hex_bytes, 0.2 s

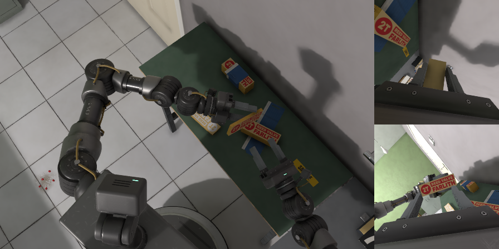R 133 1202 382, -46 -17 87, 74 47 48, 72. L 103 1213 496, 97 19 -17, 23 -93 30, 44. Base. Camera 1400, -8 93 36, 100 9 0

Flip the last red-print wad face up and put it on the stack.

7FD7ED81A83983076457A7F67F38078337C77B9A68800800800
